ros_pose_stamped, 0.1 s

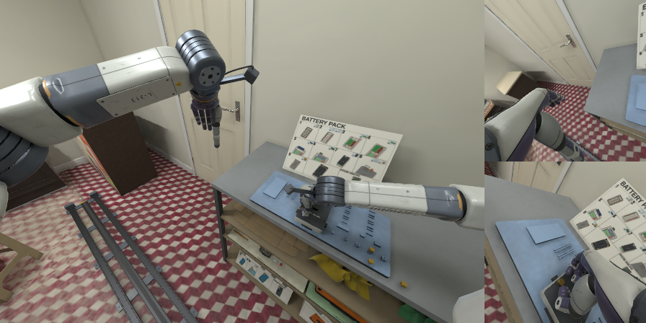R 476 -338 51, -1 1 -100, 93 -37 -1, 13, tips 17 27 107, 17 66 108, 6 43 74, -10 40 66, -22 39 59. L 589 -40 341, 0 0 -100, -100 0 0, 96, tips 15 12 123, 21 -106 124, 4 -106 125, -13 -107 122, -28 -104 102. Base. Camera 135 -20 560, 79 -18 -58, -23 -97 0
right_pose: {position: {x: 0.4760, y: -0.3379, z: 0.0507}, orientation: {x: -0.828, y: -0.561, z: 0.002, w: 0.007}}
right_gripper: {position: 0.0127}
right_thumb: {thumb_x: 0.0168, thumb_y: 0.0271, thumb_z: 0.1065}
right_index: {index_x: 0.0174, index_y: 0.0663, index_z: 0.1076}
right_middle: {middle_x: 0.0063, middle_y: 0.0432, middle_z: 0.0740}
right_ring: {ring_x: -0.0099, ring_y: 0.0404, ring_z: 0.0660}
right_little: {little_x: -0.0216, little_y: 0.0393, little_z: 0.0593}
left_pose: {position: {x: 0.5889, y: -0.0396, z: 0.3412}, orientation: {x: 0.707, y: -0.707, z: 0.000, w: 0.000}}
left_gripper: {position: 0.0960}
left_thumb: {thumb_x: 0.0150, thumb_y: 0.0120, thumb_z: 0.1231}
left_index: {index_x: 0.0211, index_y: -0.1057, index_z: 0.1242}
left_middle: {middle_x: 0.0040, middle_y: -0.1062, middle_z: 0.1253}
left_ring: {ring_x: -0.0126, ring_y: -0.1069, ring_z: 0.1215}
left_little: {little_x: -0.0282, little_y: -0.1044, little_z: 0.1022}
base: {forward: 0.0000, left: 0.0000, turn_left: 0.000}

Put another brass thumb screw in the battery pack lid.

right_pose: {position: {x: 0.4736, y: -0.3394, z: 0.0567}, orientation: {x: -0.823, y: -0.568, z: 0.002, w: 0.007}}
right_gripper: {position: 0.0132}
right_thumb: {thumb_x: 0.0168, thumb_y: 0.0270, thumb_z: 0.1066}
right_index: {index_x: 0.0173, index_y: 0.0668, index_z: 0.1077}
right_middle: {middle_x: 0.0063, middle_y: 0.0433, middle_z: 0.0742}
right_ring: {ring_x: -0.0099, ring_y: 0.0405, ring_z: 0.0661}
right_little: {little_x: -0.0213, little_y: 0.0392, little_z: 0.0591}
